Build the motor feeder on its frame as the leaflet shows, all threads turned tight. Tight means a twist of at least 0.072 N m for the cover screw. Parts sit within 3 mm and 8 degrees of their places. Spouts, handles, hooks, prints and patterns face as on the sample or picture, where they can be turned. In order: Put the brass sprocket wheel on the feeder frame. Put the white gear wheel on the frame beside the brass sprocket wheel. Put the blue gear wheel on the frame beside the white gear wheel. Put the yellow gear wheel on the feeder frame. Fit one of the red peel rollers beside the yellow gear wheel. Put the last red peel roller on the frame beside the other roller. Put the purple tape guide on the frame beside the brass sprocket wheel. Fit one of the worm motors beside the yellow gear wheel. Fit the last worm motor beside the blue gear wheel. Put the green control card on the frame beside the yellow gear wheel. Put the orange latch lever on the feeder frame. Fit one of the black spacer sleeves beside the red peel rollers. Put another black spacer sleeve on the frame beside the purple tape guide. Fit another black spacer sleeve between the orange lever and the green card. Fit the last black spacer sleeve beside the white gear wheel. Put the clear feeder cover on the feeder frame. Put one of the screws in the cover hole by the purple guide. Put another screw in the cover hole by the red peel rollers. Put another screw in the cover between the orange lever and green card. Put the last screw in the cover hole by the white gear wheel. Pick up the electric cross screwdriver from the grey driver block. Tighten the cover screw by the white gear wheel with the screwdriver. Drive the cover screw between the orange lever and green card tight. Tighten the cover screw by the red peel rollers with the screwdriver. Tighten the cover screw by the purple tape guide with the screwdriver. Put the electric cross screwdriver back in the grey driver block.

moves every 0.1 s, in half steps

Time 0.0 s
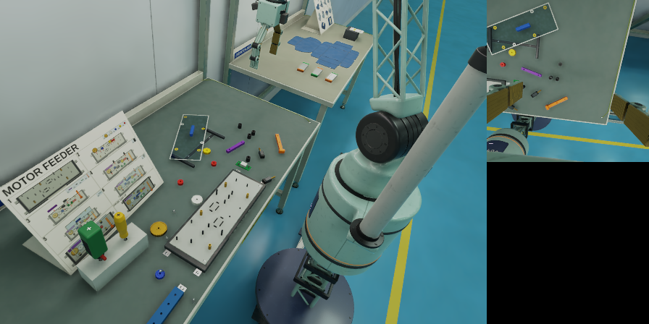C543 R545639558500600500550500587176e585473483

R500500500500500500460
R496504490500500500460
R489510474500500500460
R477522448500500500460
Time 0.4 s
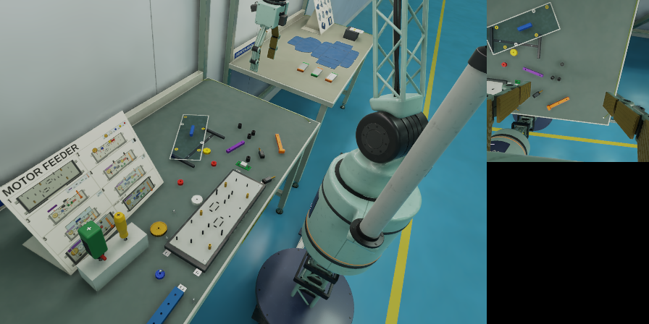C543 R543640555500600500550500587145e584473482

R466532422500500500460
R459540403500500500460
R456542398500500500460
R457542400498500501460
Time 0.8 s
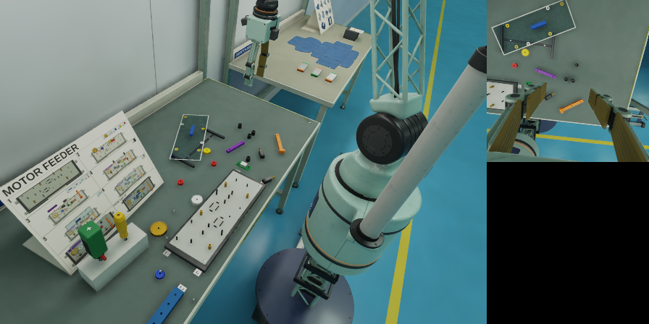C543 R535649536501600501550498587087e578472476

R458540402497500502472
R458540399
R458540399
R457542400
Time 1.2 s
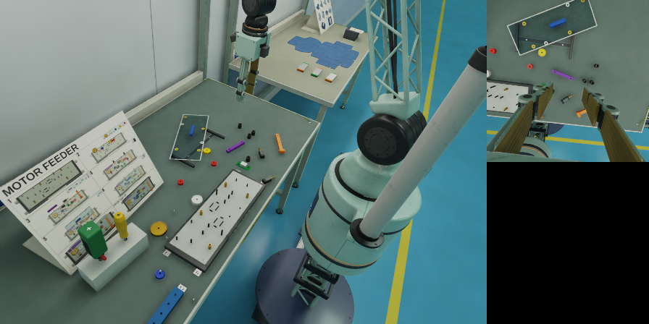C543 R526657515501600501550498587066e570472470

R457542400
R457542400
R457542400
R457542400
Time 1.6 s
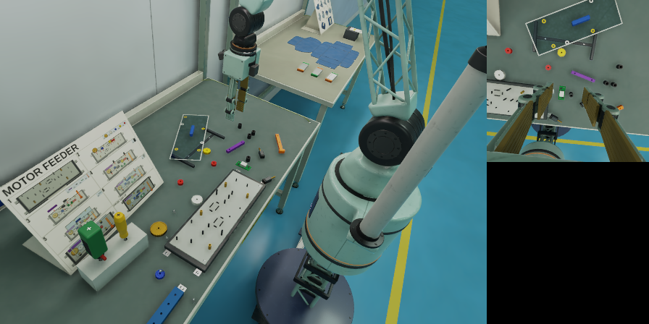C543 R517666495501600502550498587066e559474464

R457542400
R457542400
R456542398
R457542400
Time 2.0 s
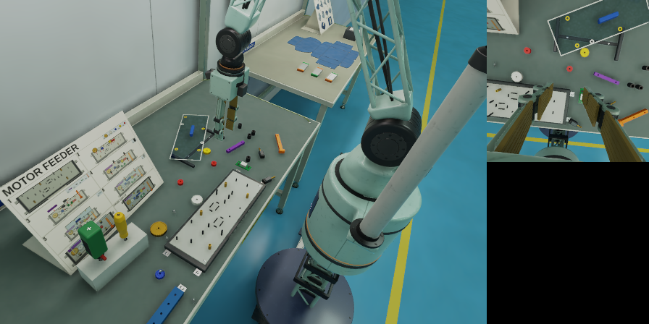C543 R508674474501600502550498587066e545478456

R457542400
R460538405
R461536411
R470530429
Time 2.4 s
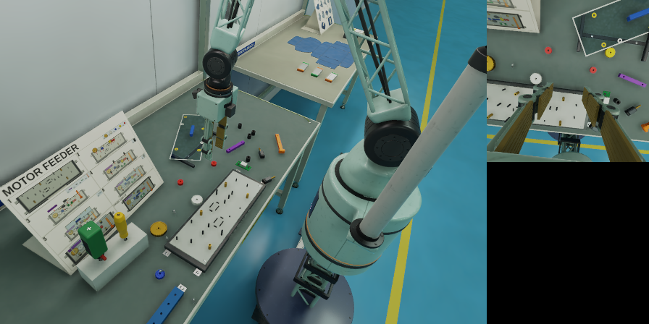C543 R500682455501600502550498587066e532484445

R480520453
R490510476
hold
R496502498
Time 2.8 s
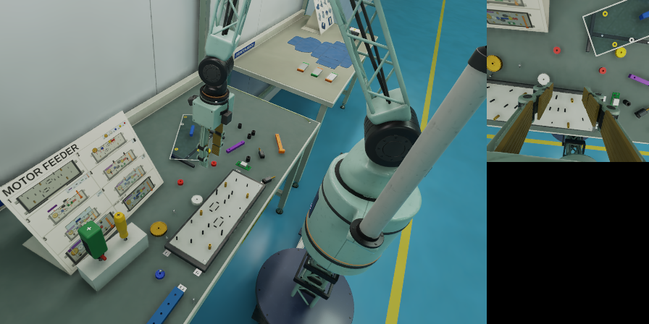C543 R498684451500600500550499587066e528486441

hold
hold
R500500500500500500500
hold
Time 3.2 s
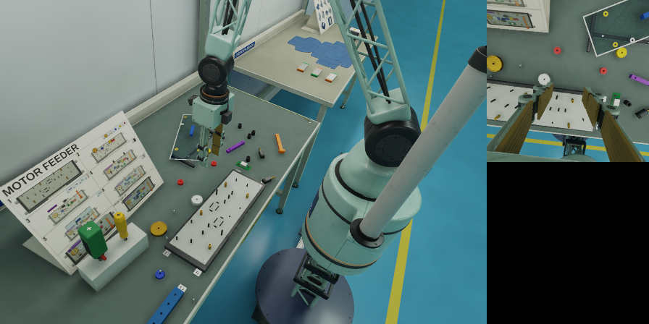C543 R498684451500600500550500587066e528486442

hold
R499500498500498500500
R490506487500494500500
R479514470500488500500
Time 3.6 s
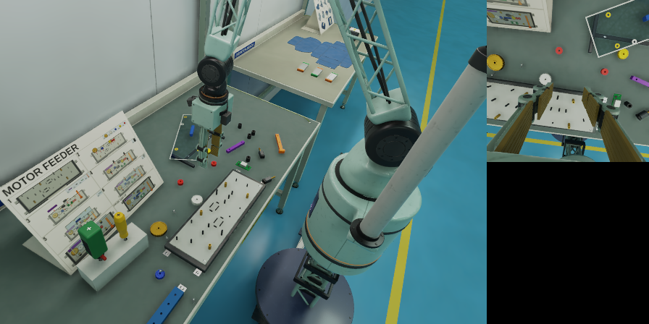C543 R496685449500600500547500588066e527486441

R462526446500480500500
R446534425500472500500
R439538413500466500500
R438540411498466501500
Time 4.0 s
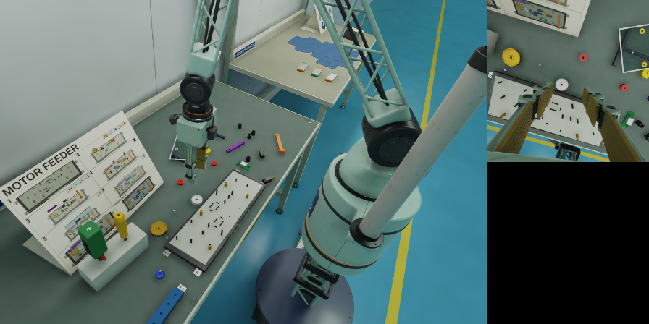C543 R486692434501600501529499596066e517492431

R441540412498466501500
R438540411497466502500
R440540410497466502500
R440538410498466504500
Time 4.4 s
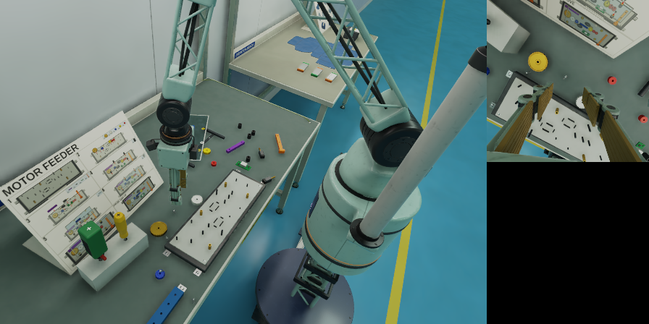C543 R473700417502600501505499600066e506501417

R441542412498470504500
R440544415497472502500
R446548425495470503500
R456548438495470503500
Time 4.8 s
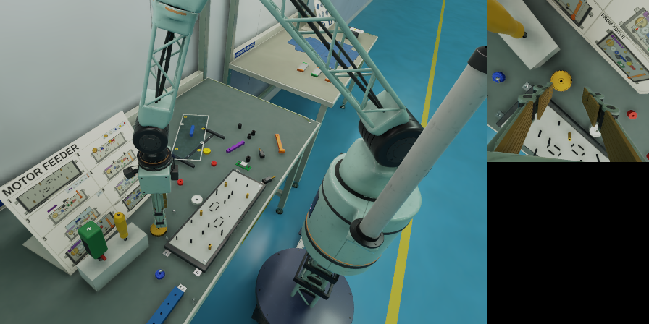C543 R462710400502600501483499599066e498511404

R474538462498476504500
R488524484498484504500
hold
R500504500497498502500
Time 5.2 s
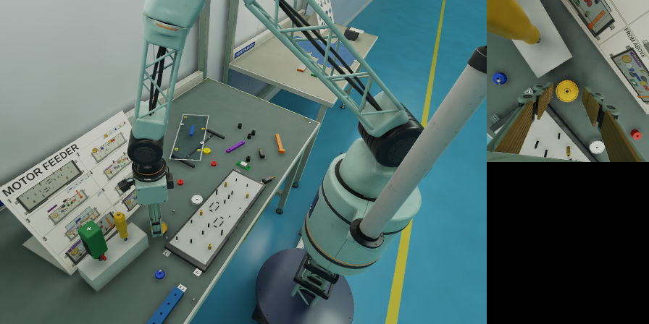C543 R459714397500600501474499597066e494517400

hold
hold
hold
hold
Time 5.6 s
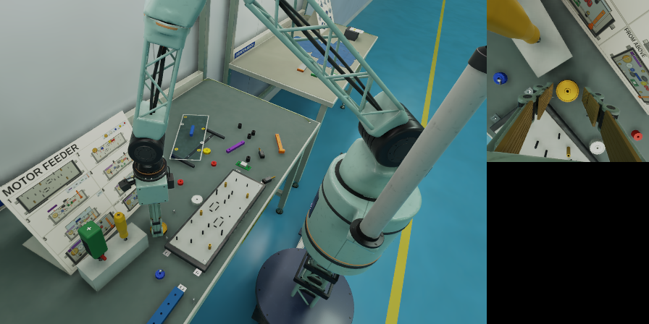C543 R459714397500600500474500596066e494517400

R498512501
R497524499
R499530498
R502526499
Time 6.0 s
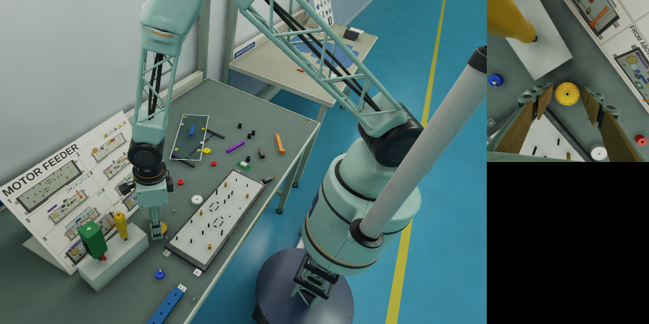C543 R459719396500600500474500597066e491520400

R502516499
R500508500
R500502500
R500500500501500502483
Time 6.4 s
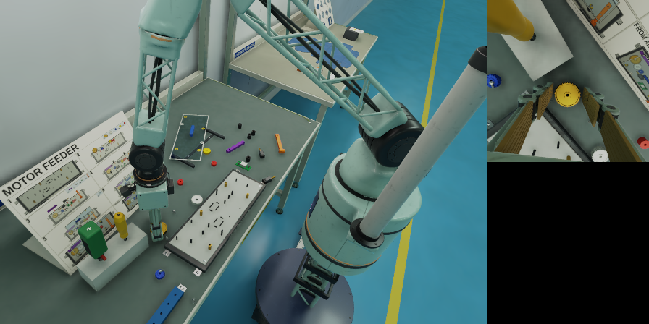C543 R459720397500600500474500597066e490522400

hold
R500500500
hold
hold
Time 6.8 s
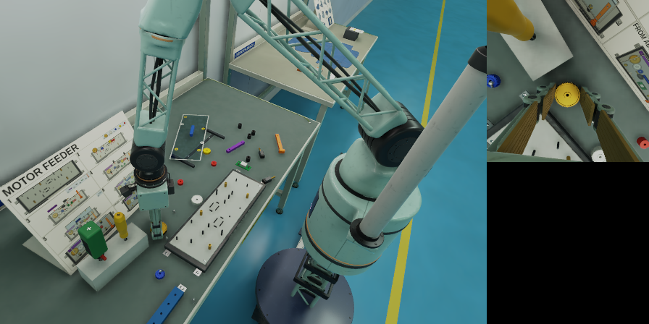C543 R459720397500600500474499596054e490522400

hold
R500500500500500500494
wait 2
R502484499
R510464496
R533440484
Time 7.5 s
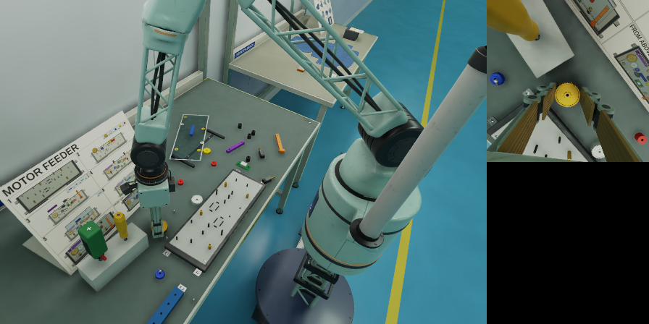C543 R460716396499600500474499597054e492519399

R557430474
R583444463
R597466459
R594490458
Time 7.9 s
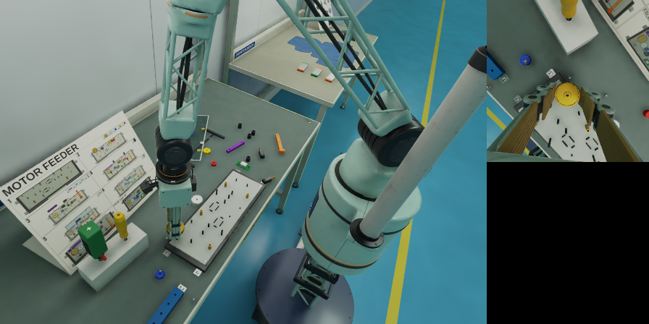C543 R475706389497600501474499597054e503507393

R584500464
R558510476
R533514489
R512512497500500496500
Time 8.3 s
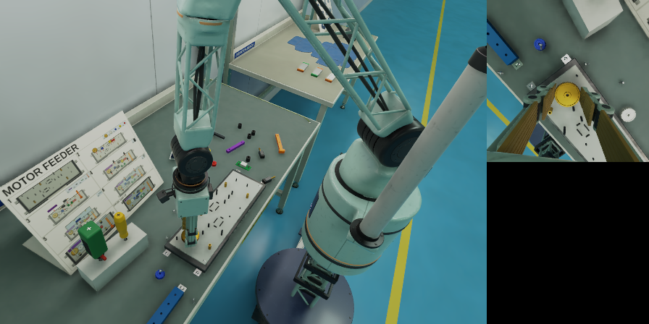C543 R487708384499600500474499596054e505506387

R506508499
hold
hold
hold
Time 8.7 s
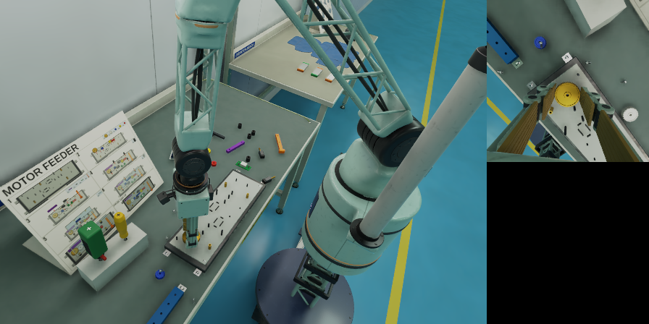C543 R488708383500600500474500597054e504507387

R500504500
R500510500
R500514500
R500514500
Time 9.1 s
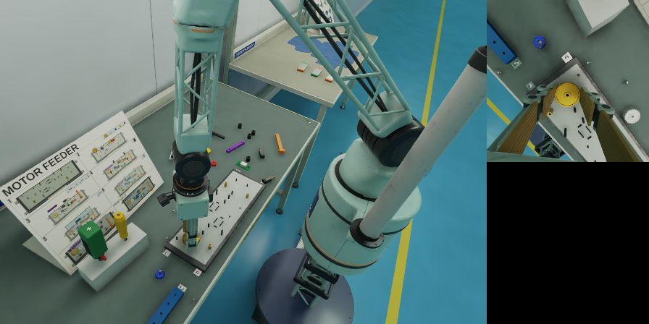C543 R488711383500600500474500596054e503509387

R500518500
R500522500
R500518500
R500510500500500500510
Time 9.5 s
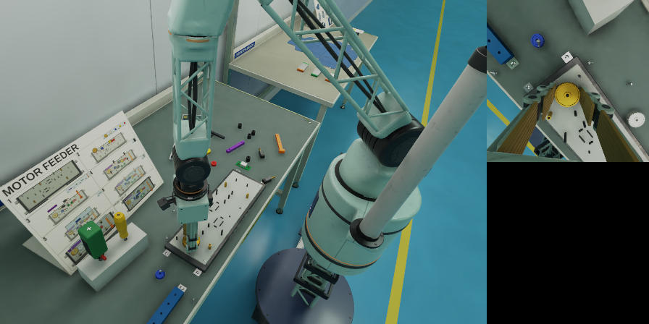C543 R488715383500600500474500596054e500512386

R500504500500500500506
hold
hold
hold
hold
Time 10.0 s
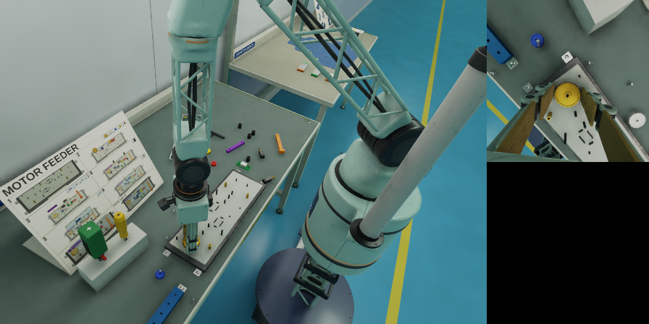C543 R488715383500600500474500596060e499513386

R500484500
R500468504500500500492
R501456528500508500500
R500460557500518500500
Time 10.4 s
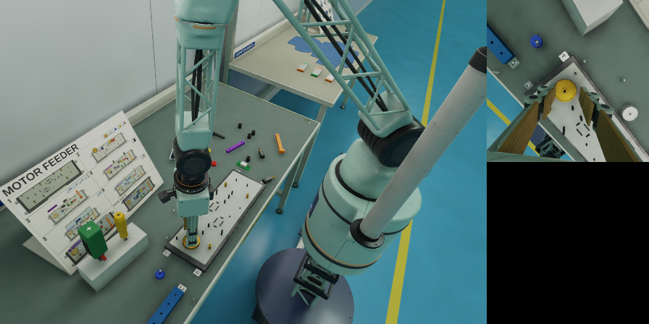C543 R488708387500600500477500597052e503508388

R499478585500526500500
R501496600500530500500
R498508607500532500500
R499508609500534500500
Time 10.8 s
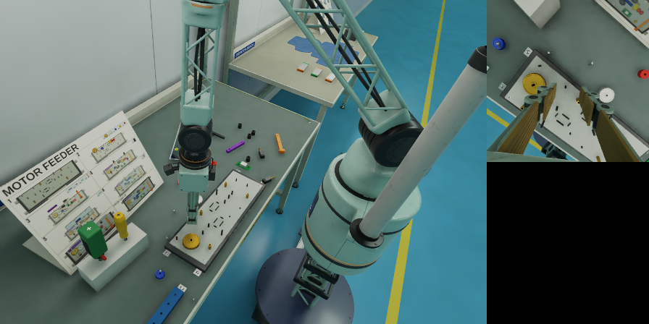C543 R488707404499600500496500600052e503505406

R498508607500534500500
R497510605500532500500
R500516594500530500500
R501524577500526500500
